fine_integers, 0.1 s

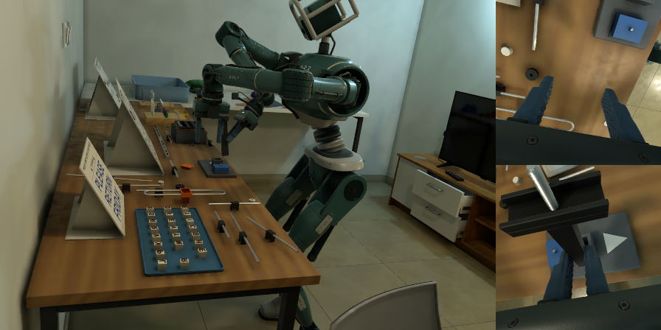R 359 13 120, 63 11 -77, 0 -99 -14, 15. L 469 152 154, 0 -1 -100, -100 0 0, 59. Base. Camera 798 1496 509, -32 -90 -30, -95 30 11
35949,1263,12014,-28393,632,-10051,1466,46852,15193,15434,22149,-22238,135,5860,0,0,0

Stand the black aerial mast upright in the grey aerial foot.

38007,1164,11618,-28400,890,-10115,46,46826,15204,15464,22149,-22237,134,5860,-4,11,4
